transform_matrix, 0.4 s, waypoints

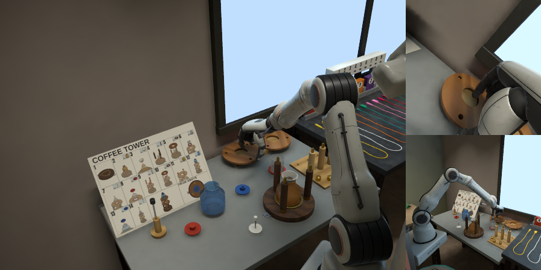R 646 -387 66, 13 -3 -99, 98 -17 14, 48, tips 22 19 177, 21 113 178, 9 62 106, -14 57 94, -30 55 85. Base. Camera -84 663 935, 59 -62 -52, -75 -66 -7
matrix: 0.173 0.976 0.135 0.646 0.985 -0.171 -0.026 -0.387 -0.003 0.137 -0.991 0.066; gripper: 0.048; thumb: 0.022 0.019 0.177; index: 0.021 0.113 0.178; middle: 0.009 0.062 0.106; ring: -0.014 0.057 0.094; little: -0.030 0.055 0.085
base: 0.000 0.000 0.000

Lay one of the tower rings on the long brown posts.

matrix: 0.173 0.976 0.135 0.645 0.985 -0.171 -0.027 -0.388 -0.003 0.137 -0.991 0.036; thumb: 0.022 0.018 0.177; index: 0.021 0.114 0.178; ring: -0.014 0.058 0.093
